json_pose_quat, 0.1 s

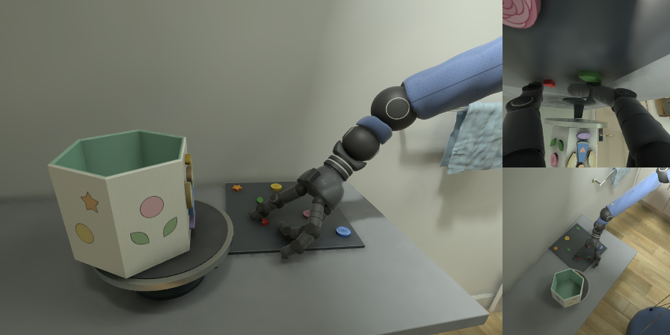R 736 -196 24, 8 74 -67, -100 9 -1, 88, tips 0 -89 178, 15 -17 149, -15 59 178. Camera 346 129 408, 76 -50 -42, -54 -84 2
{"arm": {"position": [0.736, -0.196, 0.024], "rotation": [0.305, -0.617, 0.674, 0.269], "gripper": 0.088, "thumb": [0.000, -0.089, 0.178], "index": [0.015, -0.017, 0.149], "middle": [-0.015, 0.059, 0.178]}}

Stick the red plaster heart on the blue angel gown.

{"arm": {"position": [0.734, -0.195, 0.021], "rotation": [0.300, -0.616, 0.675, 0.274], "gripper": 0.091, "thumb": [0.000, -0.095, 0.176], "index": [0.015, -0.018, 0.149]}}
